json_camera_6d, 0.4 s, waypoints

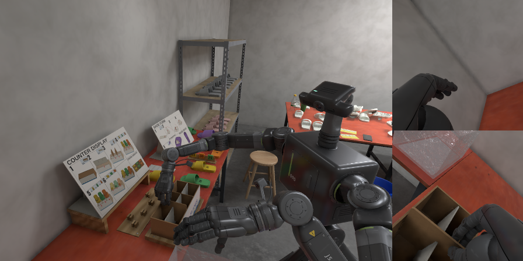R -132 338 1052, 1 92 38, -21 37 -90, 0, tips 16 41 124, 21 55 124, 4 54 122, -10 40 66, -21 39 60. L 7 256 519, -58 77 27, 81 51 30, 96, tips 15 12 123, 21 -106 124, 4 -106 125, -13 -107 122, -28 -104 102. Base. Camera 867, 2 -92 -40
{"right": {"position": [-0.132, 0.338, 1.052], "rotation": [0.978, 0.073, -0.194, -0.207, 0.373, -0.904], "gripper": 0.000, "thumb": [0.016, 0.041, 0.124], "index": [0.021, 0.055, 0.124], "middle": [0.004, 0.054, 0.122], "ring": [-0.010, 0.040, 0.066], "little": [-0.021, 0.039, 0.060]}, "left": {"position": [0.007, 0.256, 0.519], "rotation": [-0.092, -0.395, 0.914, 0.807, 0.508, 0.301], "gripper": 0.096, "thumb": [0.015, 0.012, 0.123], "index": [0.021, -0.106, 0.124], "middle": [0.004, -0.106, 0.125], "ring": [-0.013, -0.107, 0.122], "little": [-0.028, -0.104, 0.102]}, "base": [0.000, 0.000, 0.000]}

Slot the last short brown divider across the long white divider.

{"right": {"position": [-0.132, 0.348, 1.056], "rotation": [0.978, 0.074, -0.193, -0.207, 0.373, -0.905], "gripper": 0.000, "thumb": [0.017, 0.056, 0.118], "index": [0.020, 0.048, 0.122], "middle": [0.004, 0.048, 0.120], "ring": [-0.010, 0.041, 0.066], "little": [-0.021, 0.039, 0.060]}, "left": {"position": [0.007, 0.256, 0.519], "rotation": [-0.092, -0.395, 0.914, 0.808, 0.507, 0.300], "gripper": 0.096, "thumb": [0.015, 0.012, 0.123], "index": [0.021, -0.106, 0.124], "middle": [0.004, -0.106, 0.125], "ring": [-0.013, -0.107, 0.122], "little": [-0.028, -0.104, 0.102]}, "base": [0.000, 0.000, 0.000]}
